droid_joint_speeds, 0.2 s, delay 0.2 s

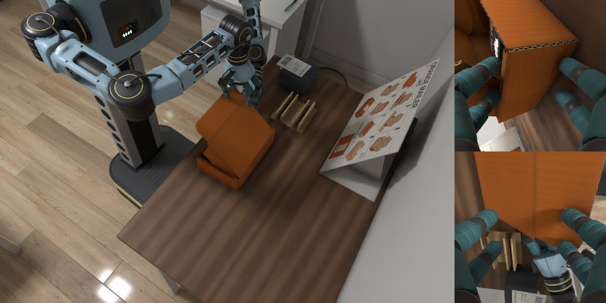R joints 82 3 -81 86 74 -96 -104, 442 78 1014, 12 1 -99, -99 -8 -12, 59, tips 18 -38 131, 19 37 131, -19 37 131, -19 -38 131. L joints 26 64 -67 106 124 -15 -77, 440 135 849, 41 -76 -50, -26 43 -86, 53, tips 18 35 131, 19 -34 131, -19 -39 131, -19 36 131. Torso joints 744. Base. Camera 828 -501 1776, -32 43 -84, 79 62 1

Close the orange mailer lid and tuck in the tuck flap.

[-0.10, 0.04, -0.12, 0.08, -0.17, 0.15, 0.07, 0.45, 0.000, 0.000, 0.000, 0.000, 0.005, 0.000, 0.000, 0.005, -0.001, 0.000, 0.000, 0.000, -0.01, 0.00, 0.01, 0.00, 0.00, 0.00, 0.00, 0.50, 0.000, 0.000, 0.000, 0.000, -0.007, 0.000, 0.000, 0.008, 0.000, 0.000, 0.000, 0.000, 0.000, 0.000, 0.000, 0.00]
